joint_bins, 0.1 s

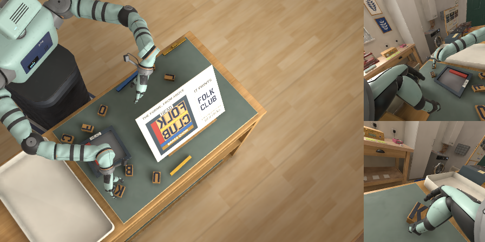R joints 80 40 -70 57 66 -91 156, 721 -280 50, 44 10 -89, 22 -98 0, 43, tips 13 1 105, 12 77 106, 5 36 62. L joints 90 45 -45 70 131 -92 35, 582 63 282, -30 -30 -91, -70 71 -1, 41, tips 13 -2 104, 13 -76 105, 5 -36 62. Torso joints 234. Base. Camera 1037 -435 1814, -14 31 -94, 84 54 6

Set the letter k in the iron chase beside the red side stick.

127 127 128 126 126 130 128 134 128 129 128 128 127 128 128 128 128 128 128 128 128 128 128 128 130 128 128 128 128 128 128 128 128 128 128 128 128 128
